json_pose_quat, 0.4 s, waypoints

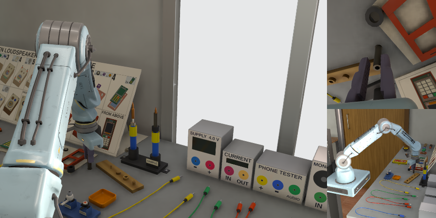R 550 325 45, 0 0 -100, 41 91 0, 19. Camera -170 -381 568, 80 48 -35, 52 -85 2
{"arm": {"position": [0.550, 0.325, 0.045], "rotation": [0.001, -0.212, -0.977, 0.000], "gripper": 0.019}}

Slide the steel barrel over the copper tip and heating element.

{"arm": {"rotation": [0.000, -0.212, -0.977, 0.000], "gripper": 0.007}}
